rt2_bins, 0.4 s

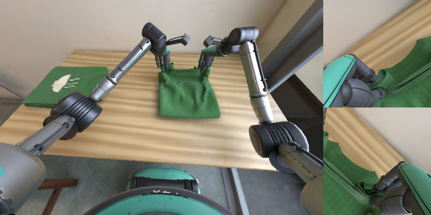R 643 -174 873, -4 11 -99, 97 24 -1, 0, tips 15 39 125, 21 53 126, 2 50 126, -12 47 121, -27 48 109. L 642 4 875, -1 -12 -99, -100 7 1, 0, tips 15 -40 125, 22 -52 126, 4 -51 126, -13 -47 121, -28 -49 110. Base. Head 3 46. Camera 158 4 1229, 55 4 -83, 5 -100 -1

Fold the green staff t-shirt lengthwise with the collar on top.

0 134 129 121 128 128 128 255 128 128 128 128 128 128 128 128 128 128 128 128 128 128 128 133 129 120 128 128 130 255 128 128 128 128 128 128 128 128 128 128 128 128 128 128 128 128 128 128 128 128
